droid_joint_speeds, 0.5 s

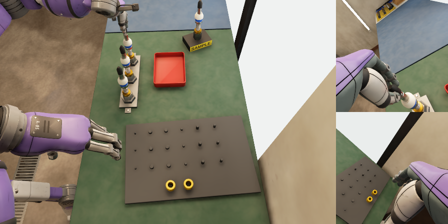R joints 134 31 -66 119 -97 110 -96, 417 -46 381, 0 0 -100, 100 0 0, 96, tips 15 -12 123, 21 106 124, 4 106 125, -13 107 122. L joints 129 67 -103 91 57 -101 104, 507 497 202, 1 5 -100, -9 -99 -5, 10, tips 15 -32 124, 23 -57 126, 6 -57 125, -10 -43 56. Torso joints 445. Base. Camera 558 -250 806, 6 51 -86, 98 -18 -4

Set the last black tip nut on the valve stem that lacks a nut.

[0.00, 0.00, 0.00, 0.00, 0.00, 0.00, 0.00, 0.00, 0.000, 0.000, 0.000, 0.000, 0.000, 0.000, 0.000, 0.000, 0.000, 0.000, 0.000, 0.000, -0.04, 0.00, 0.00, 0.01, -0.01, 0.03, 0.03, 1.00, 0.000, 0.000, 0.000, 0.000, 0.000, 0.000, 0.000, 0.000, 0.000, 0.000, 0.000, 0.000, 0.000, 0.000, 0.000, 0.000]
